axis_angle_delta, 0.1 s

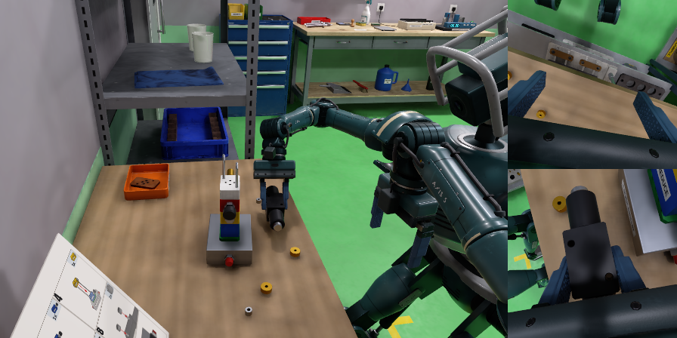R 405 -236 73, 14 55 -83, 97 -26 -1, 46. L 290 94 188, 0 0 -100, 0 100 0, 110. Base. Camera 734 556 646, -28 -83 -48, -95 30 3

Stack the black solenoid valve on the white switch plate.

right position: 1.7 0.4 6.3; rotation: 0.71 -0.70 -0.09 1.0; gripper: 3.6
left position: -0.1 0.0 0.0; rotation: -0.64 -0.76 -0.13 0.1
